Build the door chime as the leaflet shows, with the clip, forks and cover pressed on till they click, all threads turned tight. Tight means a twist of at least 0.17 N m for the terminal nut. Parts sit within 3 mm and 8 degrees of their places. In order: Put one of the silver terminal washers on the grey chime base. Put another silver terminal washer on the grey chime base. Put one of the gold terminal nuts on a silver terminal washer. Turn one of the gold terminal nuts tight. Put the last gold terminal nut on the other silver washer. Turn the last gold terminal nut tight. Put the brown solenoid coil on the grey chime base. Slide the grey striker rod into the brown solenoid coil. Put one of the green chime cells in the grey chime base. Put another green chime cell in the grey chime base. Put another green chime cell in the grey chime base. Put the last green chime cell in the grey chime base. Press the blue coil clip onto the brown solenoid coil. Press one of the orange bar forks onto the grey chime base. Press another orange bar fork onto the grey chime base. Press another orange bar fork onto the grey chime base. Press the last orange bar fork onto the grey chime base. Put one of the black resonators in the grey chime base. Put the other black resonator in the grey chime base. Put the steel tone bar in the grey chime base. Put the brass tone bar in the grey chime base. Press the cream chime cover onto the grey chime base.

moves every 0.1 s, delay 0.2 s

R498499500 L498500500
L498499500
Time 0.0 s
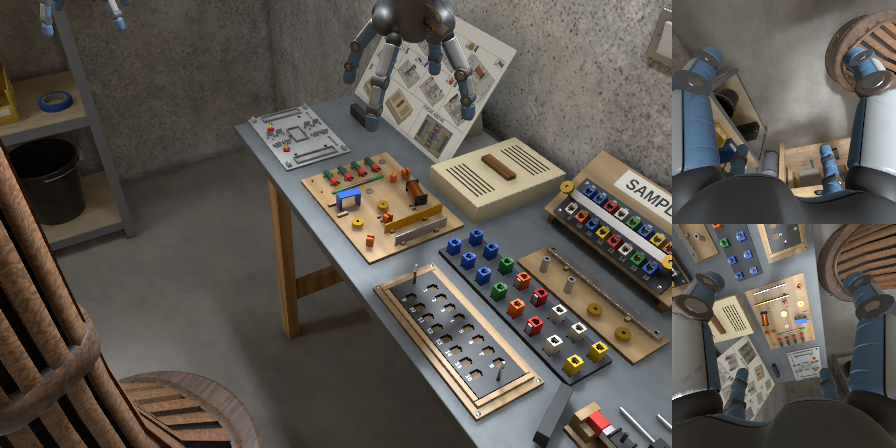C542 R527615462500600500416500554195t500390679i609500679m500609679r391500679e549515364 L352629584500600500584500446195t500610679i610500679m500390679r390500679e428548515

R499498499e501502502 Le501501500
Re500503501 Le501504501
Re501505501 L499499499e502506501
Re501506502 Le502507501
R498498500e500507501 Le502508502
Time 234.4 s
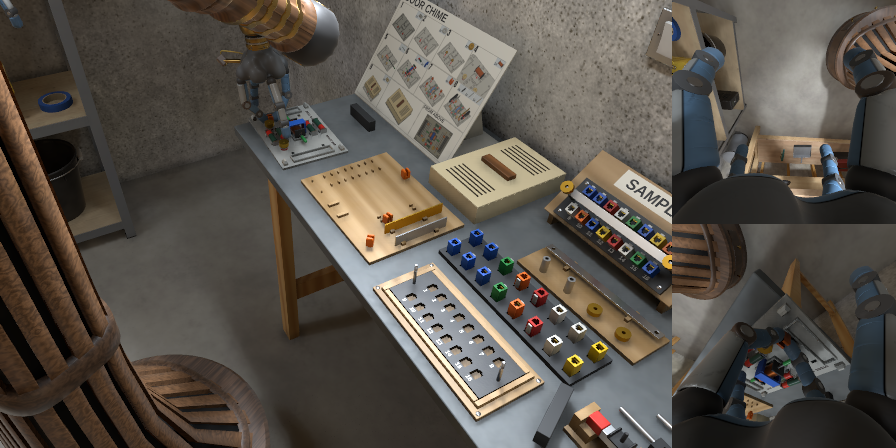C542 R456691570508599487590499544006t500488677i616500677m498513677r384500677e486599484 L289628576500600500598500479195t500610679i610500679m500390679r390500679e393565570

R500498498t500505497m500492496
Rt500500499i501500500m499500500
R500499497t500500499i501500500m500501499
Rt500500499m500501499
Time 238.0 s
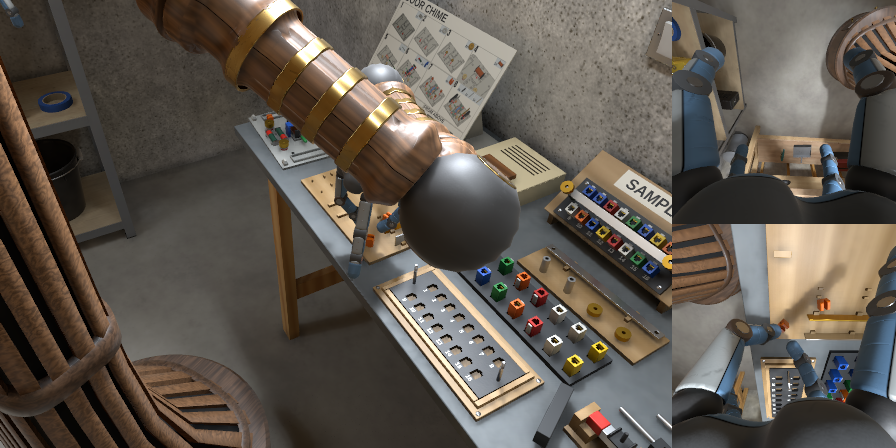C542 R515679453501600503597500474019t500481678i645500659m500519679r354500658e526585349 L290627576500600500598500479195t500610679i610500679m500390679r390500679e393565570

hold
hold
R499500501
hold
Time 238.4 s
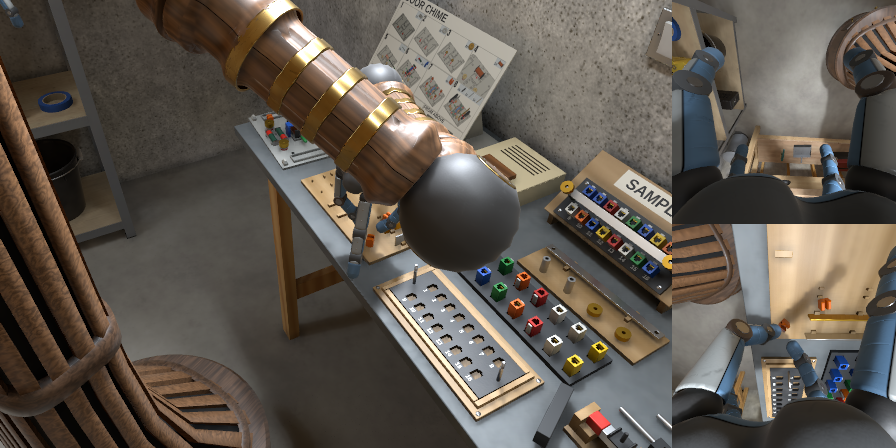C542 R515678453501600503597500474019t500481678i645500659m500519679r354500658e526585349 L290627576500600500598500479195t500610679i610500679m500390679r390500679e392565570

hold
hold
R498505499
R498511499
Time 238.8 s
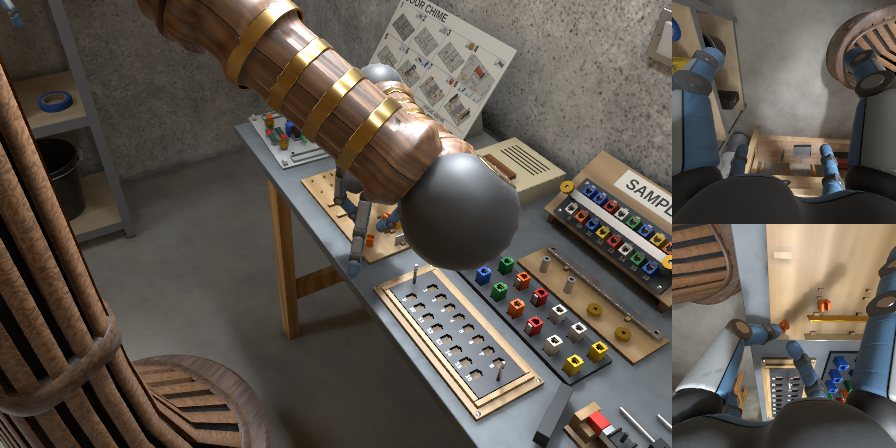C542 R515679453501600503597500474019t500481678i645500659m500519679r354500658e526585350 L290627576500600500598500479195t500610679i610500679m500390679r390500679e392565570

R499515500
R500516500
R499513500
R499508499
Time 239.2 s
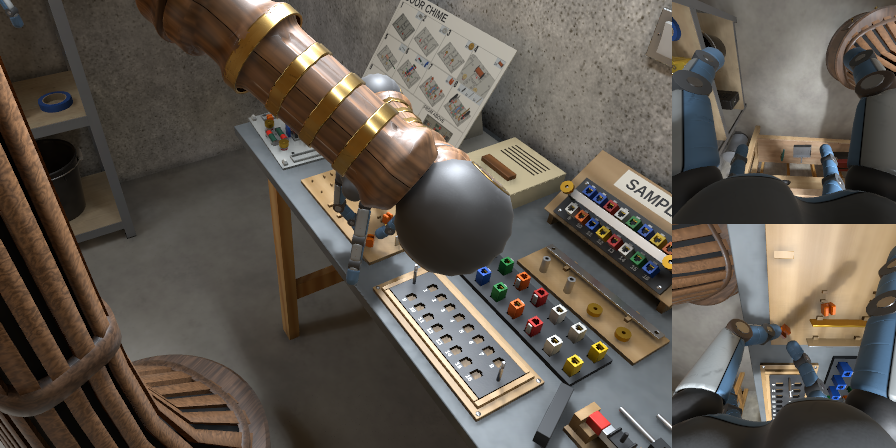C542 R515685453501600503597500474019t500481678i645500659m500519679r354500658e525588350 L290627576500600500598500479195t500610679i610500679m500390679r390500679e392565570

R500503499e502499503
hold
hold
R499500499t500502500m500498500
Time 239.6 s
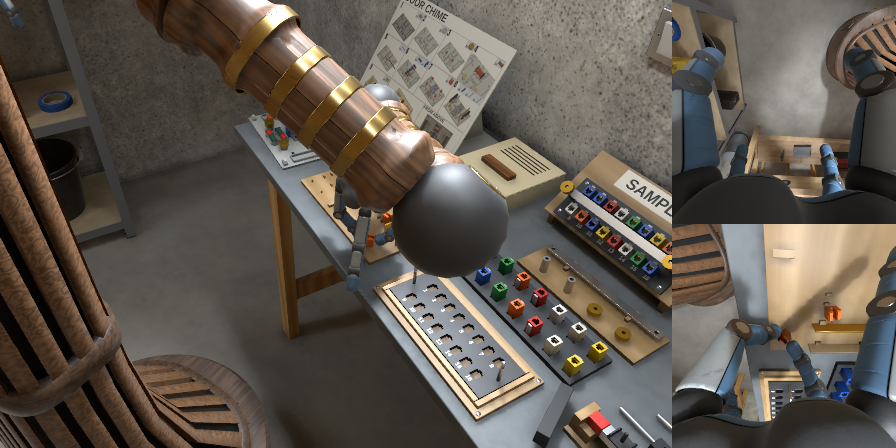C542 R515687453501600503597500474019t500481678i645500659m500519679r354500658e525589351 L290627576500600500598500479195t500610679i610500679m500390679r390500679e392565570

Rt500504500m500495500
Rt500504500
Rt500504500m500495500
R499499500t500500499m500499499
Rt500503498i499500500m500494496r502500501
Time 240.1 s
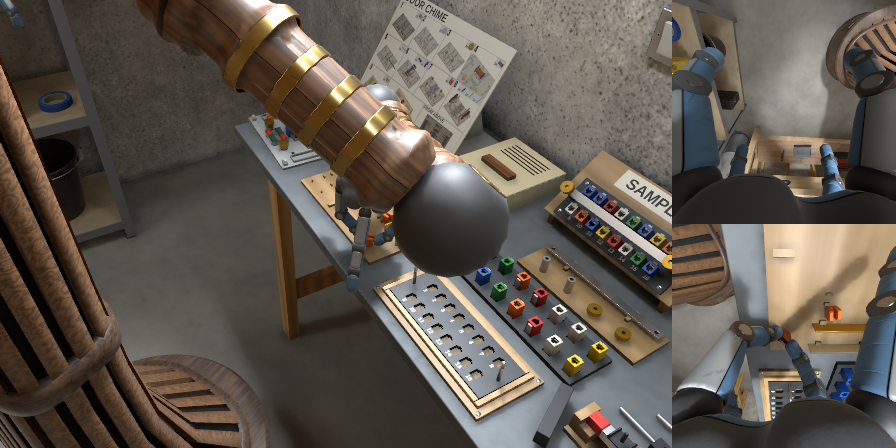C542 R515687453501600503597500474012t500484679i645500659m500516679r354500658e525589351 L290627576500600500598500479195t500610679i610500679m500390679r390500679e392565570

Ri496500503m500493496r505500505
R499497499i495500504m500495497r508500506
R499494499i497500502r508500506
R499489499i499500500r508500506
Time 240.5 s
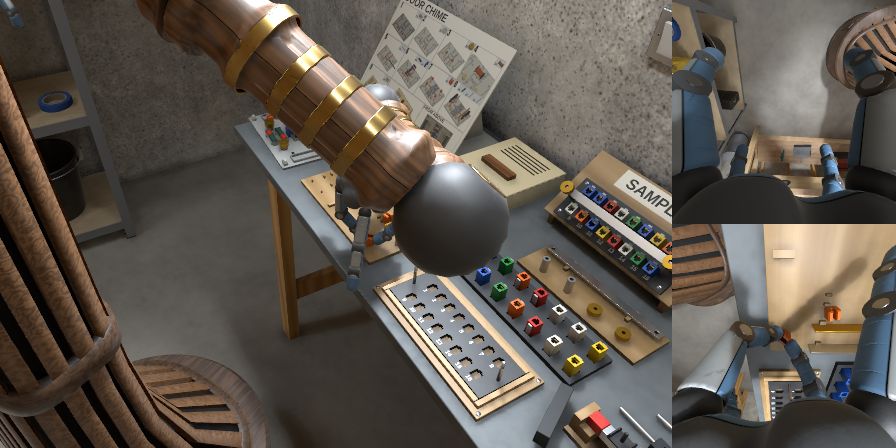C542 R515687453501600503597500474010t500484678i638500664m500514678r358500661e525589351 L290627576500600500598500479195t500610679i610500679m500390679r390500679e392565570

R499486499i501500499m500496498r508500505
R499489500r508500505
R499496500i504500497r506500504
hold
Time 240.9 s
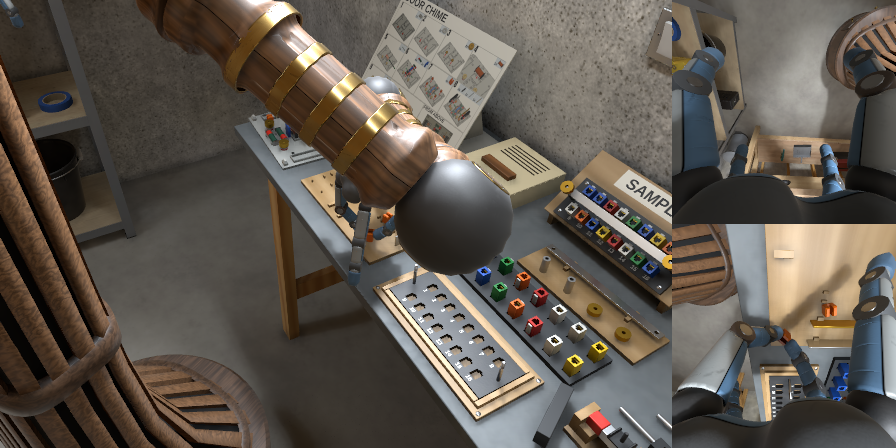C542 R515683453501600503597500474010t500484678i631500670m500514678r368500668e526587350 L290627576500600500598500479195t500610679i610500679m500390679r390500679e392564570

hold
R496491505500499500500
R492483513500497500500
R484485528500494500500
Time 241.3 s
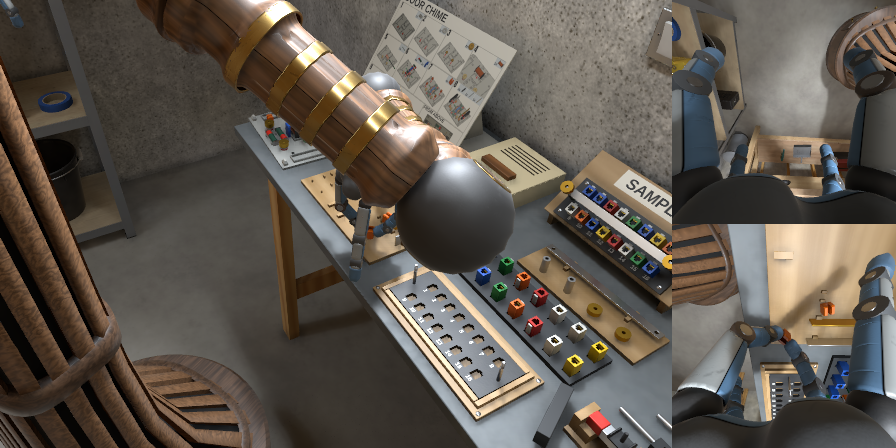C542 R515682453501600503597500474010t500484678i631500670m500514678r373500671e526587351 L290627576500600500598500479195t500610679i610500679m500390679r390500679e392565570

R476491543500491500500e517513549
R472496550500489500500e517514560
R471499552500488500500e514514562
R471499552501487500500e509513563
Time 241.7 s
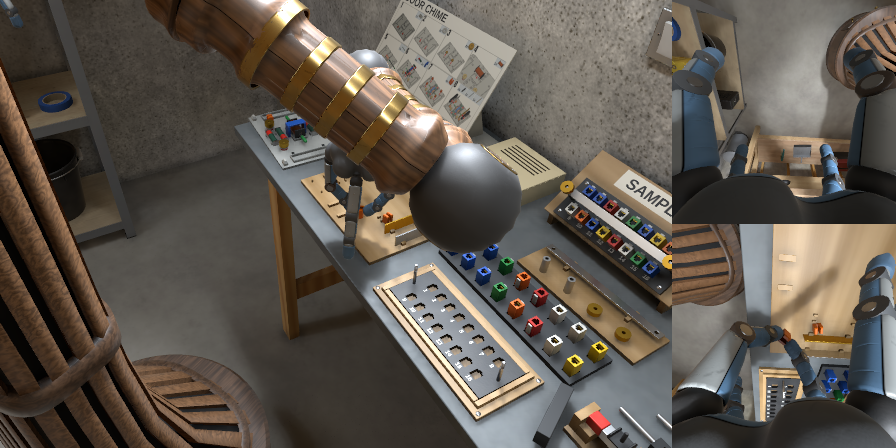C542 R507677468500600503599500485010t500484678i631500670m500514678r373500671e533591369 L290627576500600500598500479195t500610679i610500679m500390679r390500679e393565570

R471499551501486500500e506511563
R471499550501486500500e503508564
R471499551501486501500e499506563
R471499551501486501500e495504563
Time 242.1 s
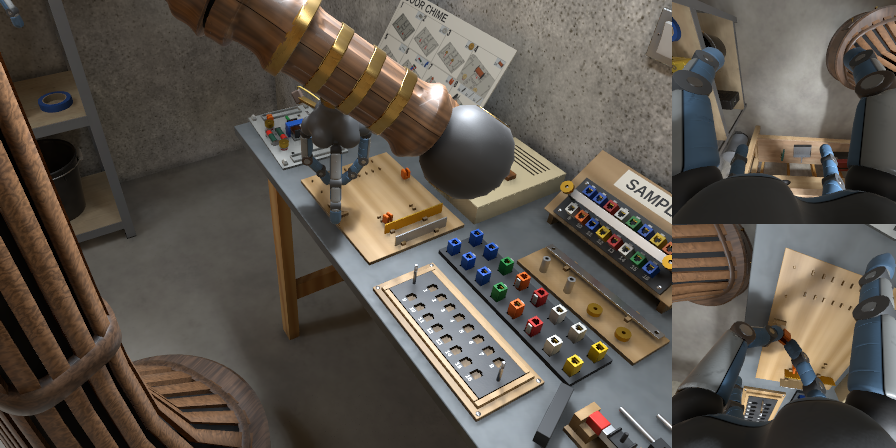C542 R497677489499600503600501502010t500484678i631500670m500514678r373500671e536595390 L290627576500600500598500479195t500610679i610500679m500390679r390500679e392565570

R472499551501486500500e492501562
R472500551501487500500e489500561
R472502550501487501500e486499558
R474509546501489501500e483501551
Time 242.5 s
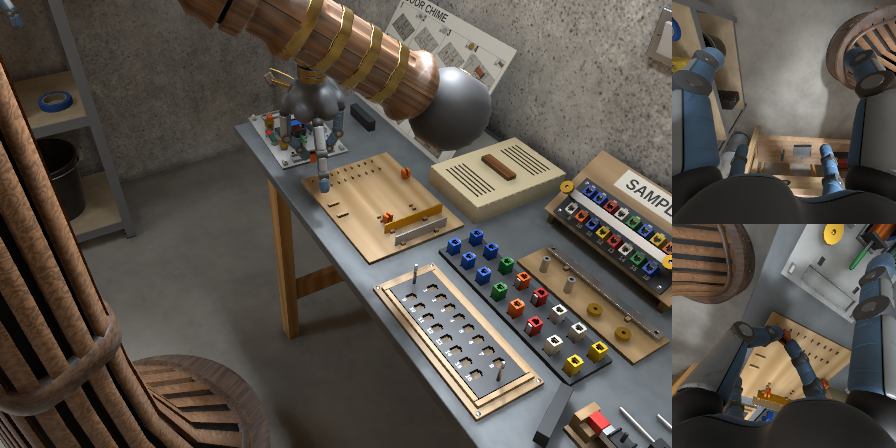C542 R484677512498600502597502524010t500484678i631500670m500514678r373500671e535596419 L290628576500600500598500479195t500610679i610500679m500390679r390500679e392565570

R479516539502491500500e481503541
R488521522502494500500e486505523
R497520506502497500500
R502512499
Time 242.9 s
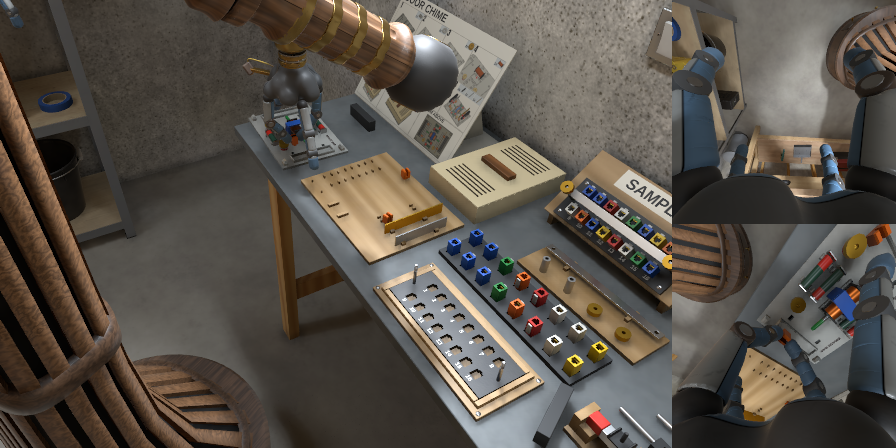C542 R473681533497600501592502540010t500484678i631500670m500514678r373500671e528597442 L289628576500600500598500479195t500610679i610500679m500390679r390500679e392565570

R503503498
hold
hold
hold
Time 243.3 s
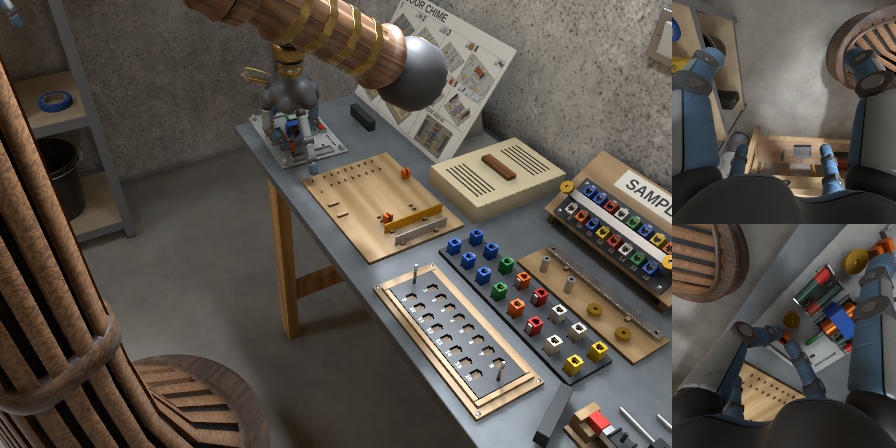C542 R472687535497600502590502543010t500484678i631500670m500514678r373500671e526598444 L289627576500600500598500479195t500610679i610500679m500390679r390500679e392565570

Rt500504498m500496499r501500500
hold
R501499498
Rt500504498m500494497
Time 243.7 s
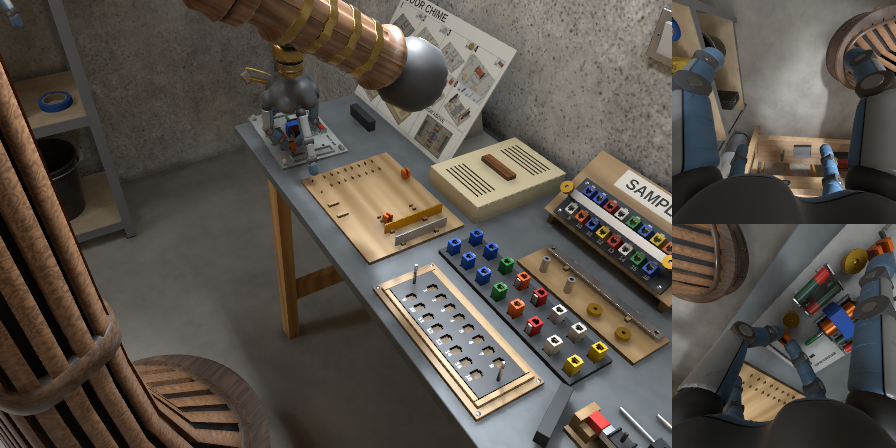C542 R472687535497600503590502543010t500485678i631500670m500515679r374500671e526598444 L289628576500600500598500479195t500610679i610500679m500390679r390500679e392565570

hold
hold
R500501498501500498500
R499502498502501496500
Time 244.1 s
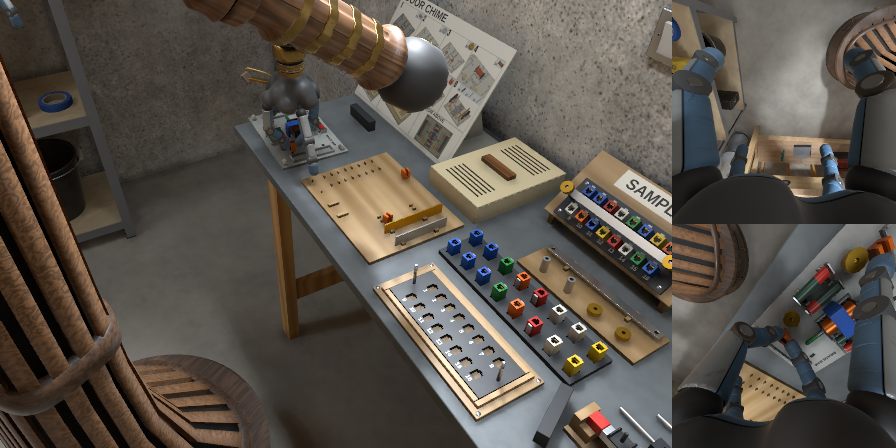C542 R473687535497600503590502543010t500485678i631500670m500515679r374500671e526598443 L289628576500600500598500479195t500610679i610500679m500390679r390500679e392565570

R499505498501501497500
R500506498
R500504498
hold
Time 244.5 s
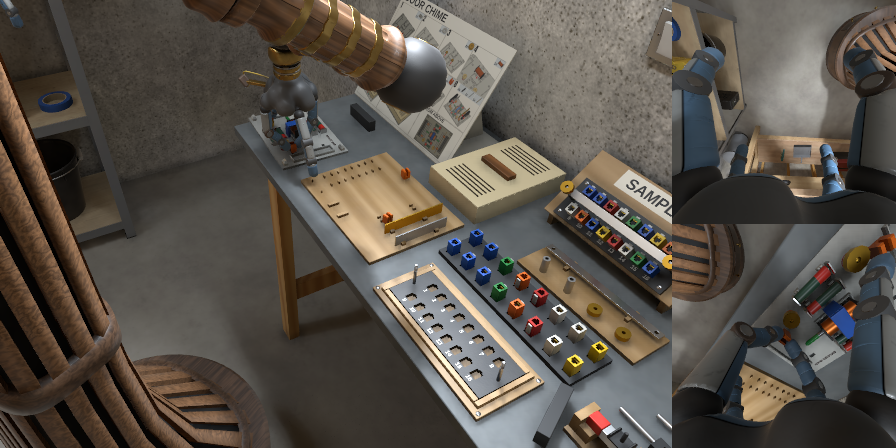C542 R473688535501600504591498542010t500485678i631500670m500515679r374500671e525599444 L289628576500600500598500479195t500610679i610500679m500390679r390500679e392565570

hold
R500499499
Rt500503499i503500498m500496498
Rt500501499i501500499m500498499
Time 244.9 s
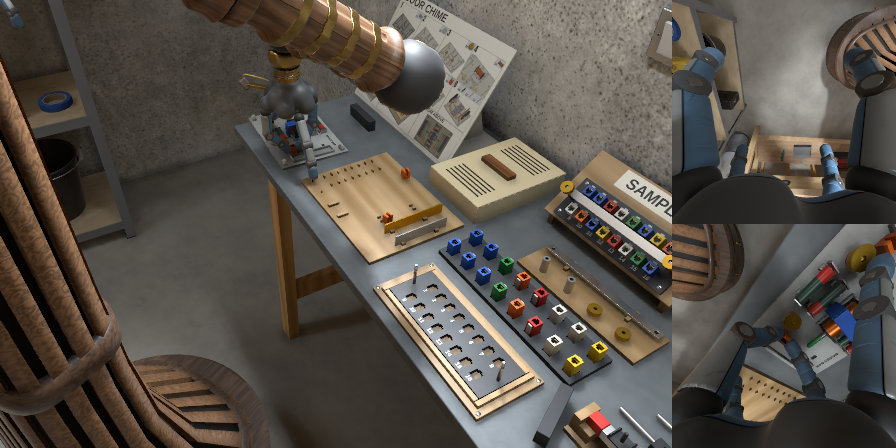C542 R473689534501600504591498542010t500485678i631500670m500515679r374500671e525600444 L289628576500600500598500479195t500610679i610500679m500390679r390500679e392565570

Rt500499500i499500500m500501500
Rt500499500i499500501m500501500
Rt500498500m500502500
Rt500497500m500503500
